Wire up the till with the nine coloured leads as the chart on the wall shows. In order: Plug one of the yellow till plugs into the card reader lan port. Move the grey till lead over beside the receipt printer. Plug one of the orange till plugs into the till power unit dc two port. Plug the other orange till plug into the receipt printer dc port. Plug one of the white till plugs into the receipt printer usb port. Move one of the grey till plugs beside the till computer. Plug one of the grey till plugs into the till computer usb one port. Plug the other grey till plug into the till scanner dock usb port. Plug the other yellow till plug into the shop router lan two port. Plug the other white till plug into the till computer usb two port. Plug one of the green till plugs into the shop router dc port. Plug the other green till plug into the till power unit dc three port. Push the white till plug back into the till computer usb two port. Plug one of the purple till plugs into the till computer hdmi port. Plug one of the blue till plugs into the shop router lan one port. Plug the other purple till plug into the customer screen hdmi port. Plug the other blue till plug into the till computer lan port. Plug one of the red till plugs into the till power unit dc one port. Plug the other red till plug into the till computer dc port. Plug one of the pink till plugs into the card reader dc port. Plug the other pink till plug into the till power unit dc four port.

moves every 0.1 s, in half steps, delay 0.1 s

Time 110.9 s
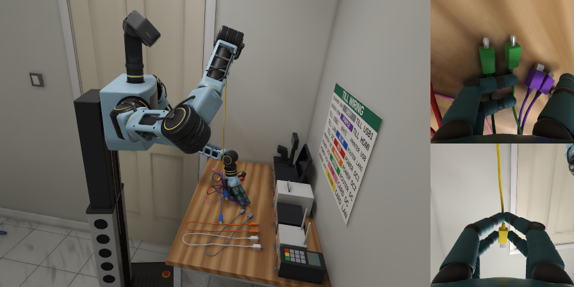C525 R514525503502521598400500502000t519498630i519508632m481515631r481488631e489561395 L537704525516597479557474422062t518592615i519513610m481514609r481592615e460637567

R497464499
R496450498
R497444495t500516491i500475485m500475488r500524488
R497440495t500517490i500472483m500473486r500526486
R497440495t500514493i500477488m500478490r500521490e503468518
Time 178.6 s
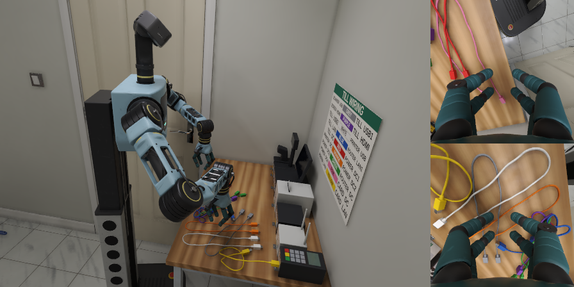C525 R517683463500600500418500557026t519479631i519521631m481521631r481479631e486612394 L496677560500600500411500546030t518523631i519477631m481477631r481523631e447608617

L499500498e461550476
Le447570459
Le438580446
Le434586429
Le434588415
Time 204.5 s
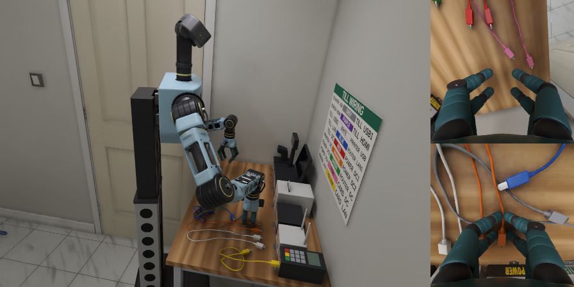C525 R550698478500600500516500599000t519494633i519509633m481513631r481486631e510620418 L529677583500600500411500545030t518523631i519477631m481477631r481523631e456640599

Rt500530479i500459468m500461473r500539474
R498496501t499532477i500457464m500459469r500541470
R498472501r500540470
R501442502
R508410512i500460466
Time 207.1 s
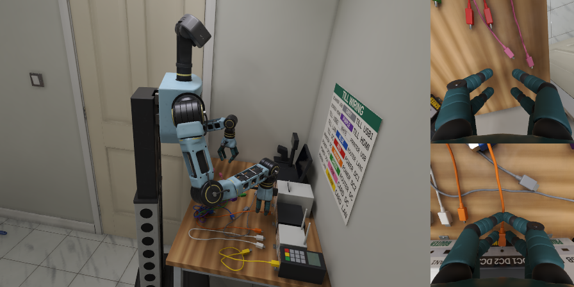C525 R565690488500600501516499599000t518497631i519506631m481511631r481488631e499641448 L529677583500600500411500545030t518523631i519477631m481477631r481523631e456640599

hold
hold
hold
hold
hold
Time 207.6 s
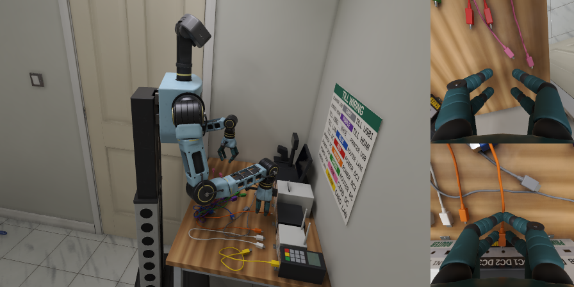C525 R565690487500600500516500599000t519497631i519506631m481511631r481488631e498642451 L529677583500600500411500545030t518523631i519477631m481477631r481523631e456640599

R507500500501498504500
R517500500501494509500
R519500499
R516498499
R512498499
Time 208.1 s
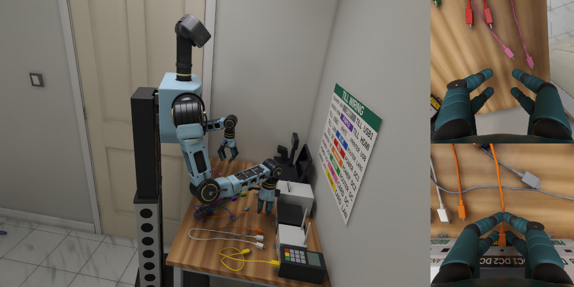C525 R568690487496600501514500599000t519497631i519506631m481511631r481488631e502641452 L529677583500600500411500545030t518523631i519477631m481477631r481523631e456640599

R510498498
R510498498
R512498496
R513498498
R513498498
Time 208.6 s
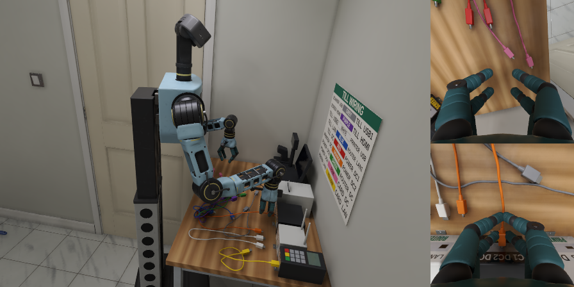C525 R570690487496600501513500599000t519497631i519506631m481511631r481488631e504640453 L529677583500600500411500545030t518523631i519477631m481477631r481523631e456640599

R515500497
R517500496
R519500496
R521498495
R519498496
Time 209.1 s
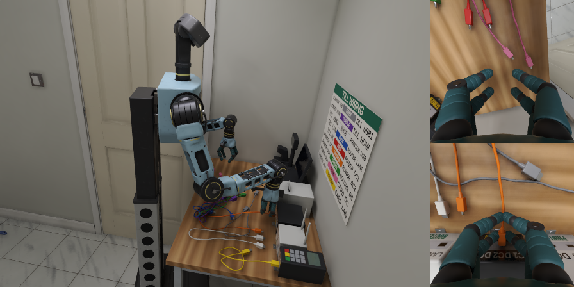C525 R571690487496600501513500599000t519497631i519506631m481511631r481488631e506640453 L528677583500600500411500546030t518523631i519477631m481477631r481523631e456640599

hold
hold
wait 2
R506498498m500460470
R500498500t500520487i500468477m500468479r500532480
R498498501t500500497i500491493m500489494r500512494
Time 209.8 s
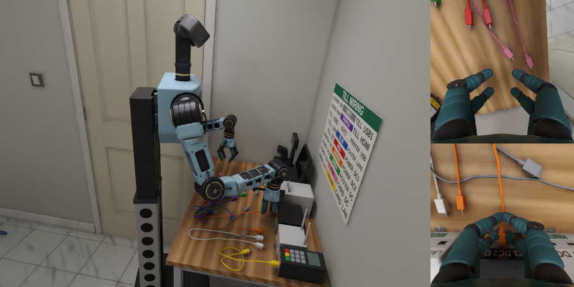C525 R571690487496600501513500599000t519497631i519506631m481511631r481488631e505640453 L528677583500600500411500545030t518523631i519477631m481477631r481523631e456640599

R497496499t500484500i500512499m500507500r500493500
R494476499499500498500t500482500i500516500m500510500r500490500
R484452494499500496500t500485501m500511500r500490500
R461436471498504494500t500494500m500507500r500494500e461506476
R436432442498508494500t500499500m500502500r500498500e438508456
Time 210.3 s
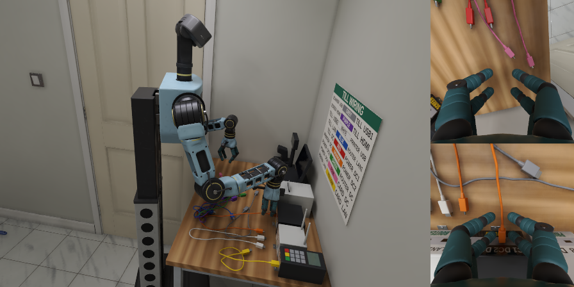C525 R571686486497600500514500599025t519479631i519520631m481521631r481479631e503640451 L529677583500600500411500545030t518523631i519477631m481477631r481523631e456640599

R418448413498510497500i500501500e417504440
R414470404499512498500r500501500
R430502420
R454526447498506501500
R476530473
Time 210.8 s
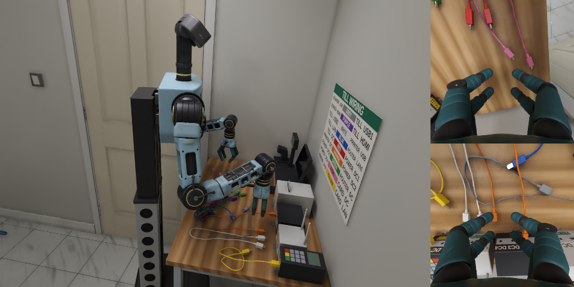C525 R555680470501600500520500598027t519478631i519522631m481522631r481478631e486640440 L529677583500600500411500545030t518523631i519477631m481477631r481523631e456640599

hold
hold
hold
hold
R502520499500498500500
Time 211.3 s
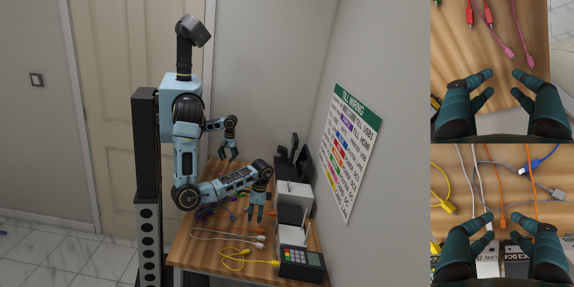C525 R554682468500600500521500598027t519479631i519522631m481522631r481479631e485640439 L529677583500600500411500545030t518523631i519477631m481477631r481523631e456640599

R507542500500496500500
R510562498500494500500
R510568498500494500500
R506566498
R502556499
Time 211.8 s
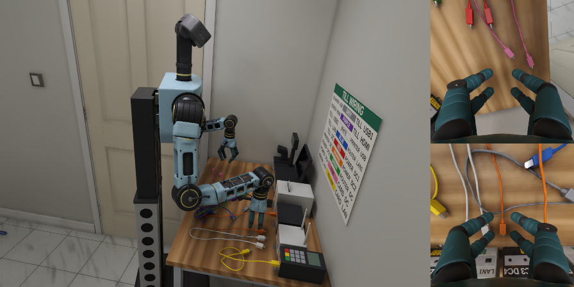C525 R556694468499600499518501598027t519479631i519522631m481522631r481479631e486640440 L529677583500600500411500545030t518523631i519477631m481477631r481523631e456640599

R497536499
R497518499
hold
hold
hold
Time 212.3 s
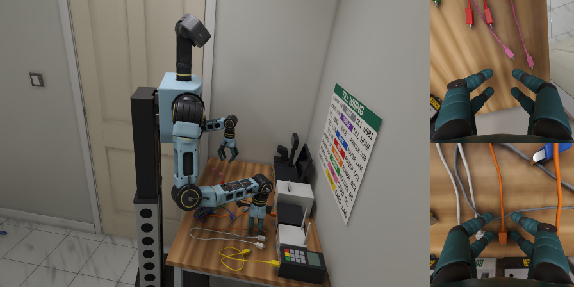C525 R556698468499600499517501598027t519479631i519522631m481522631r481479631e485640440 L529677583500600500411500545030t518523631i519477631m481477631r481523631e456640599

Rt500505500i500495500m500492500r500507500
Rm500484494r500516494
Rm500484494r500516494
Rm500484493r500516493
Rm500485493r500515493
hold
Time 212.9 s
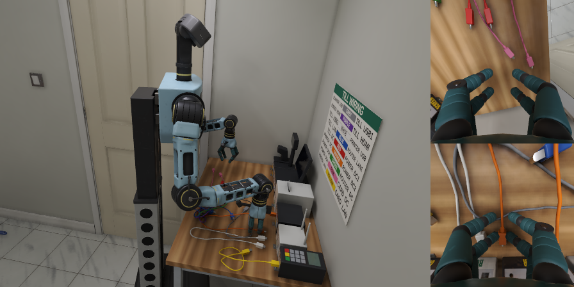C525 R556698468500600499518501598017t519483631i519517631m481513628r481488628e485640440 L529677583500600500411500545030t518523631i519477631m481477631r481523631e456640599

hold
Rm500485493
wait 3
R500496500
R500476500
R499448503
R500420517e509502506
R502404538e521506520
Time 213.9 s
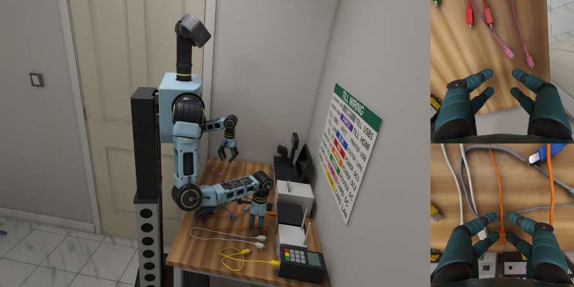C525 R556692469500600499518501598017t519483631i519517631m481513628r481488628e486640440 L529677583500600500411500545030t518523631i519477631m481477631r481523631e456640599

R506418571500498500500
R509442601
R512468623
R513486632
R515498633501498502500
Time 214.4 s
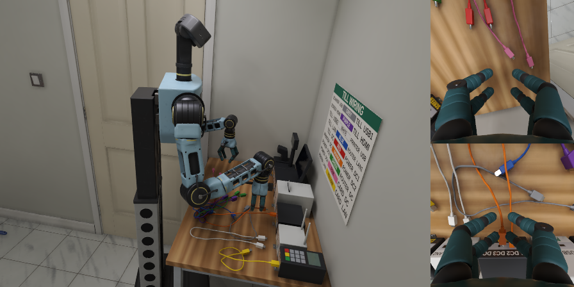C525 R559681488500600499517501599017t519483631i519517631m481513628r481488628e495642451 L529677583500600501411500545030t518523631i519477631m481477631r481523631e456640599

R517504634
R529518623502498499500
R540534606
R545546569
R544550532
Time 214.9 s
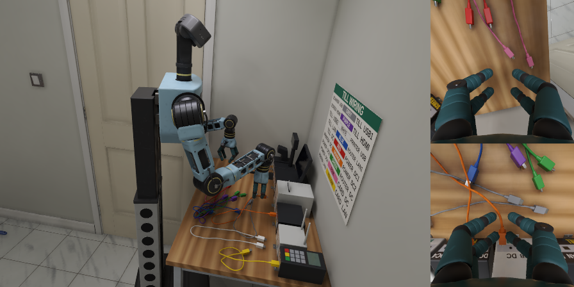C525 R565685512499600498516502599017t519484631i519517631m481513628r481488628e506640467 L529677584500600500411500545030t518523631i519477631m481477631r481523631e456640599

R532536507
hold
hold
hold
hold
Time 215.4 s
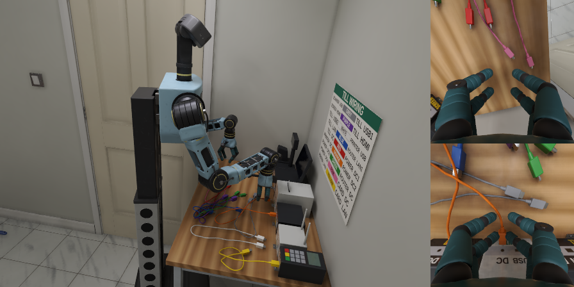C525 R570690513500600499516501599017t519483631i519517631m481513628r481488628e508639468 L529677583500600500411500545030t518523631i519477631m481477631r481523631e456640599

hold
Rt500513499i500488498
hold
Ri500488497
Rt500504499
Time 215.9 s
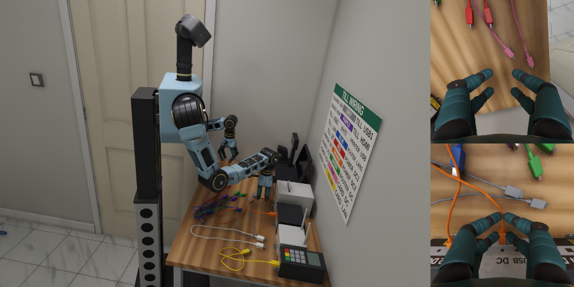C525 R570690513500600500516500599000t519493631i519509630m481513628r481488628e508639468 L529677583500600500411500545030t518523631i519477631m481477631r481523631e456640599

hold
hold
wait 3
R506502498501500497500
R513504498499498496500
R517504496
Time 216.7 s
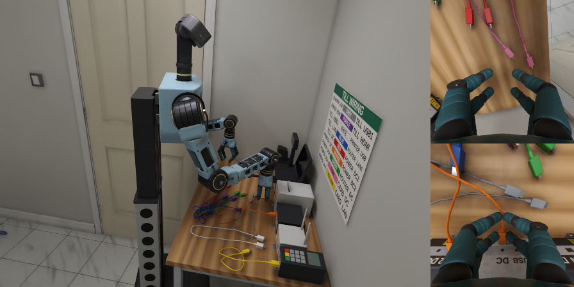C525 R571690513501600500516500599000t519493631i519509630m481513628r481488628e509639468 L529677583500600500411500545030t518523631i519477631m481477631r481523631e456640599

R512502496
R508500497
hold
hold
hold
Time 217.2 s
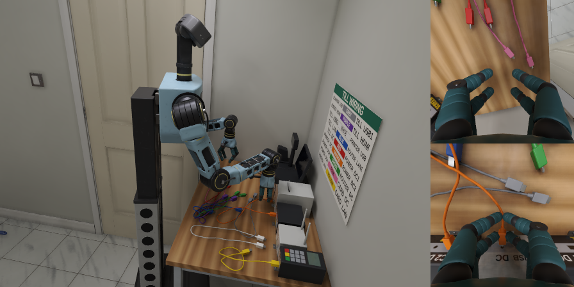C525 R573691513502600499515501599000t519493631i519509630m481513628r481488628e510639468 L529677583500600500411500545030t518523631i519477631m481477631r481523631e456640599

R499498498
R501496497
R505496497
R505498497
R506500498
R506500498
R508498497
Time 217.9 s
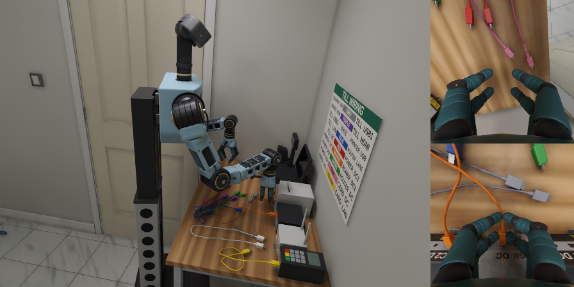C525 R574690512501600499515501599000t519493631i519509630m481513628r481488628e511638468 L529677583500600500411500545030t518523631i519477631m481477631r481523631e456640599

R508498497
hold
hold
hold
hold
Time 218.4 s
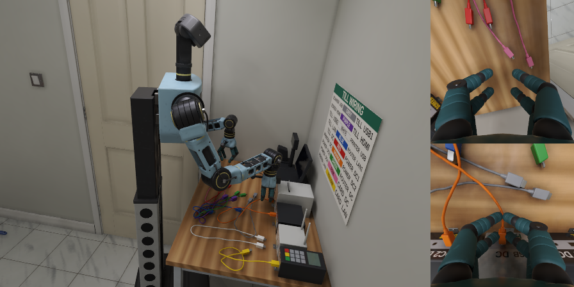C525 R574690512501600499515501599000t519493631i519509630m481513628r481488628e511638469 L529677584500600500411500545030t518523631i519477631m481477631r481523631e456640599

R500500500t500489500i500509501m500505503r500495503
R498500501t500487500i500511501m500506503r500494503
Rt499488500i500511501m500506503r500494503
Rt500497501i500504501m500503502
Rm500500501r500499500
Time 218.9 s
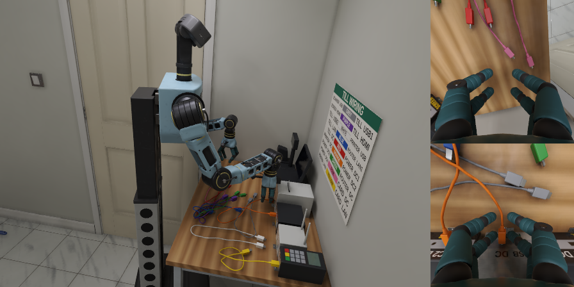C525 R575691513501600499515501599021t518481631i519518631m481518631r481483631e511638469 L529677583500600500411500545030t518523631i519477631m481477631r481523631e456640599

R495500496t500502500i500499500m500499499r500501500
R495500496501500502500i500499500m500499499
R498500497502500503500t500501500
hold
R499500498
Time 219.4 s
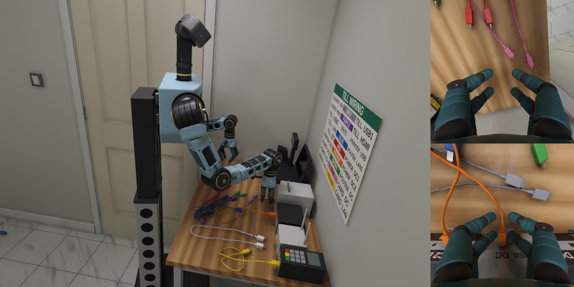C525 R574691512500600500515500599019t519483631i519518631m481517631r481483631e511638469 L529677583500600500411500545030t518523631i519477631m481477631r481523631e456640599

hold
hold
hold
Rt500506500i500495500m500495500r500505500
hold
Rt500506500i500495500m500495500r500506500
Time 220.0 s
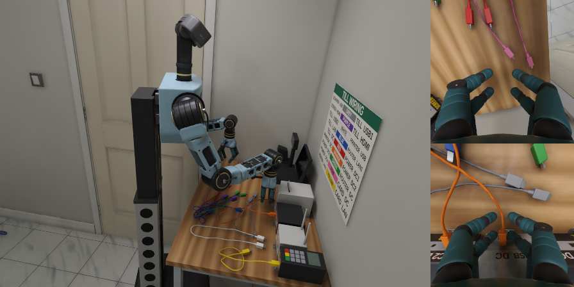C525 R574691512500600500515500599011t519487631i519514631m481515631r481486631e511638469 L529677583500600500411500545030t518523631i519477631m481477631r481523631e456640599

Rt500506500i500495500m500499500r500503500
Rt500506500i500495500m500500499r500501500
Rt500506500i500495500r500500499
Rt500506500i500495500
Rt500507499i500494499
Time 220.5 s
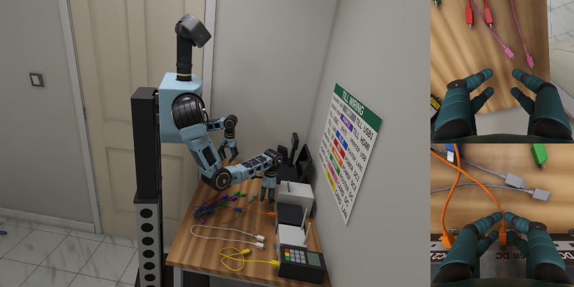C525 R574691512500600500515500599000t519494632i519510632m481515631r481486631e511638469 L529677583500600500411500545030t518523631i519477631m481477631r481523631e456640599

Ri500493499m500500501
Rt500505498i500495498m500499500r500502499
Rt500516492i500478489m500482493r500519492
Rt500526483i500464475m500467480r500533480
Rt500532476i500456464m500459470r500540470
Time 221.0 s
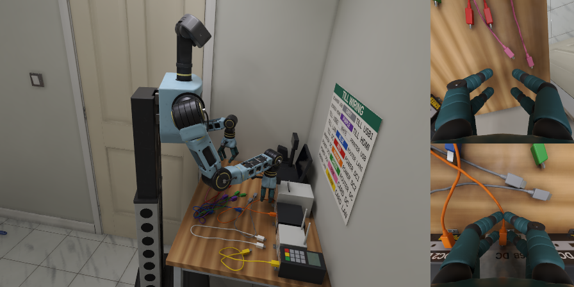C525 R574691512500600500515500599000t519495633i519509632m481514631r481489630e511638469 L529677583500600500411500545030t518523631i519477631m481477631r481523631e456640599

hold
Ri500458465
Rt500531478r500538471
hold
R499498498
R502498499
R506498498
R510498498
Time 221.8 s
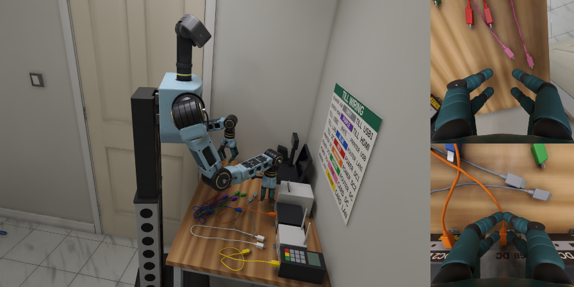C525 R574691512500600500515500599000t519496632i519508632m481513631r481490630e512638469 L529677583500600500411500545030t518523631i519477631m481477631r481523631e456640599

R512498496
R515500497
R517500496
R519500496
R521498495
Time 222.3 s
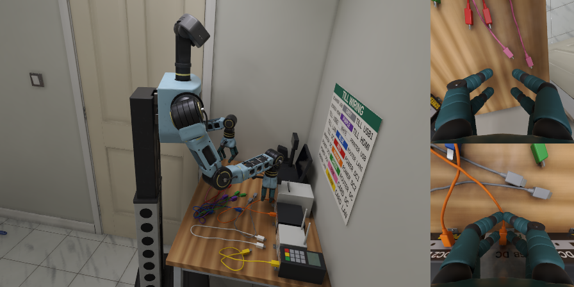C525 R575691512500600500515500599000t519496632i519508632m481513631r481490630e513637469 L528677584500600500411500545030t518523631i519477631m481477631r481523631e456640599

hold
hold
hold
hold
R506500498t500530478i500459467m500461472r500538472
R499500498t500519487i500471480m500472483r500527483
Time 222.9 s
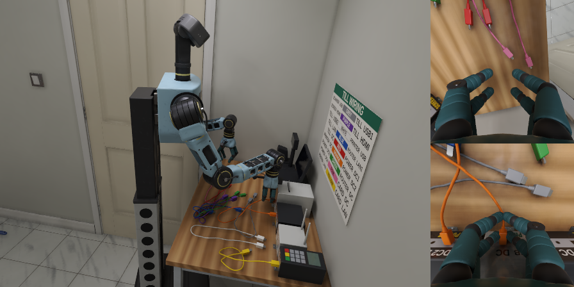C525 R576691512499600500515500599000t519496632i519508632m481513631r481490630e513637469 L528677584500600500411500545030t518523631i519477631m481477631r481523631e456640599

R497500499t500497497i500496495m500493496r500504497
R497496499t499483499i500514499m500508500r500489500
R492474496500502500500t500481500i500516500m500510501r500487501
R485450486t500483501i500517501m500511501r500487501e487506495
R469438451500508500500t500494501i500508501m500506501r500494501
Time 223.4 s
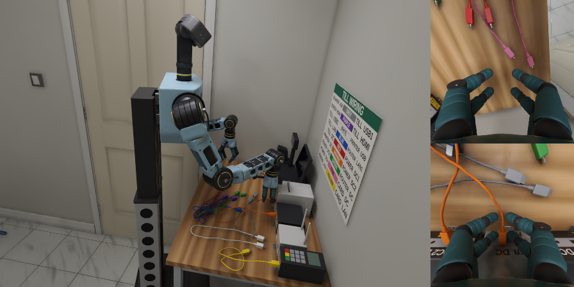C525 R576689512500600500515500599024t519479631i519519631m481520631r481480631e512638468 L529677583500600500411500545030t518523631i519477631m481477631r481523631e456640599

R456442409500514500500i500502500m500502500
R447456371498518501500t500502500i500499500r500501500
R445470351498520501500r500501500
R445480343498522501500
R445486343498522501500
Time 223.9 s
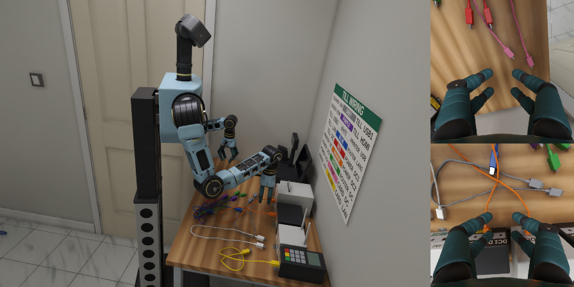C525 R567679491501600501526499597030t519477631i519523631m481523631r481477631e499642453 L529677583500600500411500545030t518523631i519477631m481477631r481523631e456640599

R446490345498522501500e422496423
R449498353497522502500
R459518385497516502500
R471534423498510501500
R484532460498506501500
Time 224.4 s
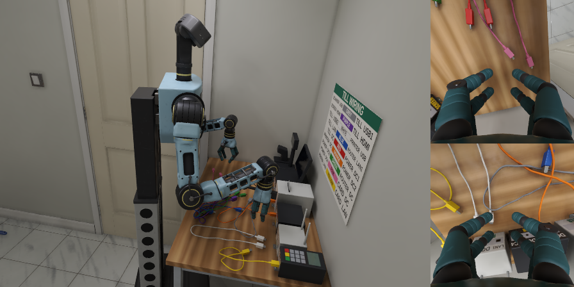C525 R557679463500600501539499592030t519477631i519523631m481523631r481477631e485640440 L529677583500600500411500545030t518523631i519477631m481477631r481523631e456640599

hold
R497506495
hold
R497500499
hold
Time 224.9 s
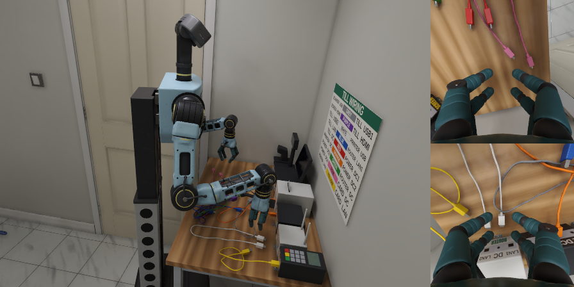C525 R556682459500600500541500591030t519477631i519523631m481523631r481477631e483640440 L529677583500600500411500545030t518523631i519477631m481477631r481523631e456640599

R505510497t500503499i500496499m500496499r500504499
R520526491500498500500t500506498i500491498m500491498r500509498
R533546484t500502499i500497499m500497499r500503499
R539560483t500499501i500502501m500501501r500498501
R533566484
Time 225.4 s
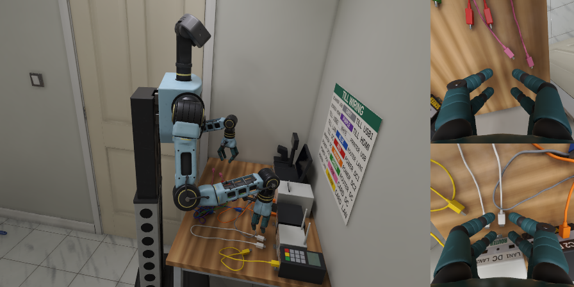C525 R560689457499600500540500592023t519480630i519519630m481519630r481481630e487640440 L529677583500600500411500545030t518523631i519477631m481477631r481523631e456640599

R522566490499498498500
R499554498
R475532510m500501500
R455514519
R442502525
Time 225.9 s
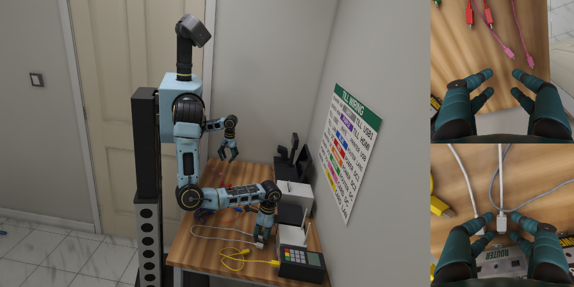C525 R560698457500600500540501592027t519479631i519522631m481521631r481479631e486640440 L529677583500600500411500545030t518523631i519477631m481477631r481523631e456640599

R439500528e446502506
R441500527e447500508
R453500520
R469500512
hold
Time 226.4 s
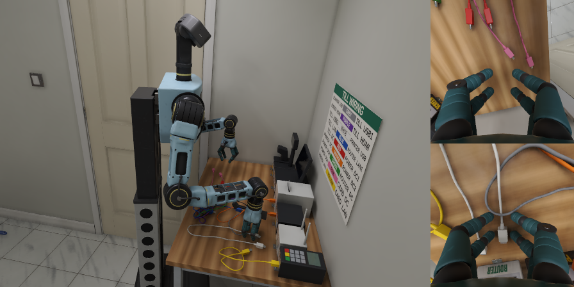C525 R550699462500600500539500592027t519479631i519522631m481522631r481479631e476640441 L529677583500600500411500545030t518523631i519477631m481477631r481523631e456640599

hold
hold
hold
R505498497500494500500
R510498493500488500500
R508498494500488500500
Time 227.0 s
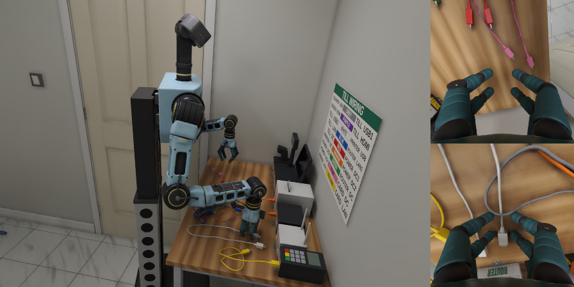C525 R550699462500600500538500592027t519479631i519522631m481522631r481479631e477640441 L529677583500600500411500545030t518523631i519477631m481477631r481523631e456640599

hold
R501500497
hold
hold
hold
Rt500506500i500495500m500495500r500505500
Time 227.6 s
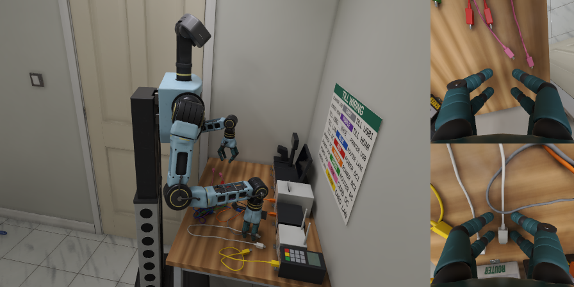C525 R551699461500600500534500594027t519479631i519522631m481522631r481479631e478640440 L529677583500600500411500545030t518523631i519477631m481477631r481523631e456640599

hold
Rt500506500i500495500m500495500r500506500
Rt500506500i500495500m500495500r500506500
Rt500506500i500495500m500495500r500505500
Rt500506500i500495500m500497500r500501500
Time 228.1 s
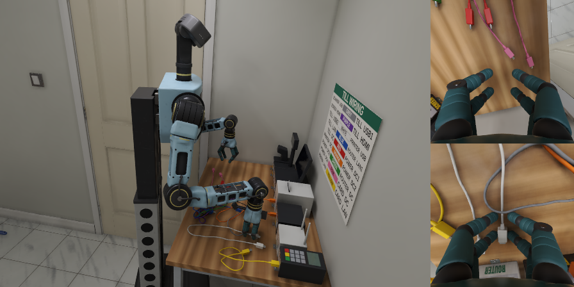C525 R551699461500600500534500594010t519488631i519515631m481516632r481485632e478640440 L529677583500600500411500545030t518523631i519477631m481477631r481523631e456640599

Rt500506500i500494500m500500499
Rt500506500i500495500
Rt500506500i500494500
Rt500506500i500494500
R498500501t500506499i500493499
